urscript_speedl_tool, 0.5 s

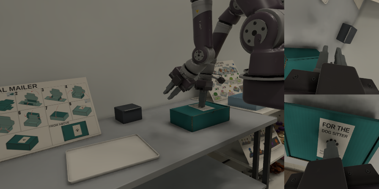R 287 264 954, -16 98 -8, 65 16 74, 0. L 104 171 816, -52 71 48, -52 -71 48, 20. Base. Camera 1153, -1 20 98, 100 7 0

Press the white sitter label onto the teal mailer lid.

speedl(in_tool([-0.055, -0.027, -0.036, 0.00, 0.00, 0.00]), a=5) # right
rq_move(255) # right
speedl(in_tool([0.050, 0.015, 0.004, 0.01, 0.04, -0.06]), a=5) # left
rq_move(200) # left
set_base([0.000, 0.000, 0.000])
